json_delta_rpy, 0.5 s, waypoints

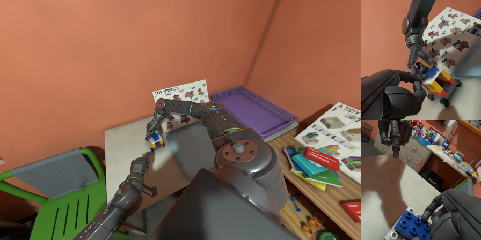R 516 -313 854, -15 9 -98, 24 97 5, 16, tips 14 20 90, 14 59 92, 5 38 52, -9 36 47, -18 35 43. L 407 -165 869, 32 -34 -88, -61 64 -47, 0, tips 28 -66 79, 24 -92 102, 4 -34 54, -8 -32 49, -18 -31 46. Base. Head -50 44. Camera 107 -65 1427, 47 -55 -69, -76 -65 0

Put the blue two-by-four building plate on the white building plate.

{"right": {"position": {"x": 0.0, "y": 0.5, "z": -4.3}, "rotation": {"roll": 0.4, "pitch": -0.3, "yaw": -0.7}, "grip": 0.01, "thumb": {"thumb_x": -0.2, "thumb_y": 4.7, "thumb_z": -1.9}, "index": {"index_x": 1.0, "index_y": -8.0, "index_z": -3.0}, "middle": {"middle_x": 0.0, "middle_y": 0.0, "middle_z": -0.1}, "ring": {"ring_x": -0.3, "ring_y": -0.7, "ring_z": 0.3}, "little": {"little_x": 0.3, "little_y": 0.0, "little_z": 0.1}}, "left": {"position": {"x": 0.2, "y": 0.0, "z": -0.1}, "thumb": {"thumb_x": -0.1, "thumb_y": -0.4, "thumb_z": 0.5}, "index": {"index_x": 0.1, "index_y": 0.9, "index_z": -0.1}, "middle": {"middle_x": 0.0, "middle_y": 0.0, "middle_z": -0.1}, "ring": {"ring_x": 0.1, "ring_y": 0.4, "ring_z": 0.1}, "little": {"little_x": 0.3, "little_y": -0.1, "little_z": -0.1}}}
